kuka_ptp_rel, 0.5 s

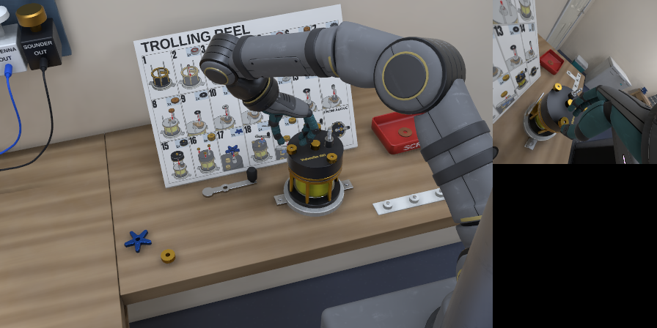R joints -5 49 39 71 -51 101 148, 491 135 981, 1 0 -100, -20 -98 0, 25, tips 12 21 104, 20 58 106, 5 58 105. Torso joints 578. Base. Camera -220 350 1658, 70 -13 -70, -23 -97 -6

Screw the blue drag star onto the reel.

PTP_REL {A1 10.09, A2 -13.76, A3 5.74, A4 18.80, A5 -7.10, A6 -14.93, A7 -21.21}
GRIP(24.1)
